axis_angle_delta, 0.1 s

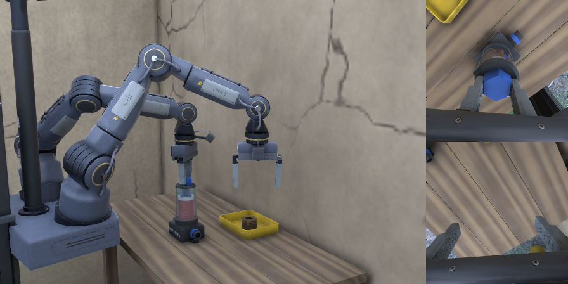R 452 -470 237, 0 0 -100, 75 -66 0, 110. L 411 -182 200, -1 0 -100, -87 -49 0, 37. Base. Camera -491 -1358 589, 65 74 -18, 75 -66 -1

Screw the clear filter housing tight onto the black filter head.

right position: 0.0 0.0 0.0; rotation: -0.49 -0.57 -0.66 0.1
left position: 0.0 0.0 0.0; rotation: -0.02 -0.03 -1.00 12.0; gripper: 2.9
base: 0.0 0.0 0.0
